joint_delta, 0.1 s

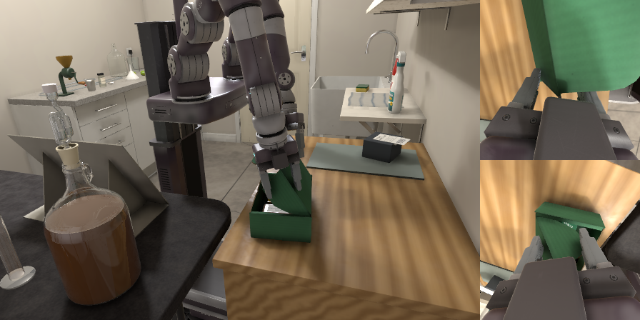R joints 36 48 -1 114 32 21 -6, 403 -384 153, 14 13 -98, -85 -49 -19, 63. L joints -47 37 26 95 70 5 -124, 366 -165 148, 17 -31 -93, -96 16 -23, 63. Torso joints 781. Base. Camera 578 -1034 519, -37 84 -40, 92 38 -5

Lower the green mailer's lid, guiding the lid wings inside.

R511509520499553476432499 L484443643415555479455499 B500500500
